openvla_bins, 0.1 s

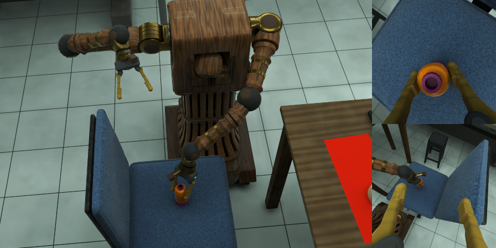R -186 -116 1601, 25 96 13, -96 26 -12, 100. L -22 277 1818, -21 81 54, -82 -45 36, 51. Camera 2183, -4 -58 -81

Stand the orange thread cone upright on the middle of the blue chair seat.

128 128 128 128 128 128 255 128 128 128 128 128 128 227
